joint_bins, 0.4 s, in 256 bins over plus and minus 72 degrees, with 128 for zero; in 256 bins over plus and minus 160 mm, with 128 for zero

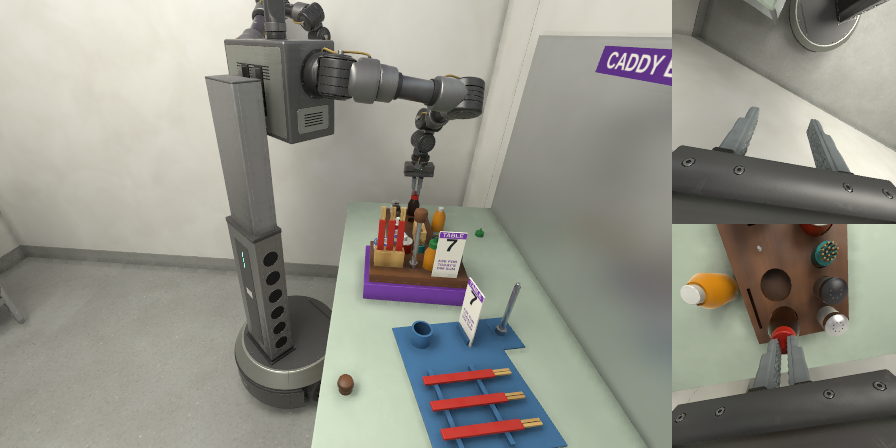R joints 81 38 -112 101 -64 -12 107, 473 -287 950, 0 0 -100, -69 72 0, 10. L joints 131 37 -111 130 -73 28 -119, 409 239 1284, 0 0 -100, -86 51 0, 60. Torso joints 918. Base. Camera -558 -967 1507, 57 64 -51, 75 -66 0

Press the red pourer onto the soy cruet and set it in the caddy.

127 128 128 128 128 128 128 69 128 128 128 128 128 128 128 139 128 128 128 128
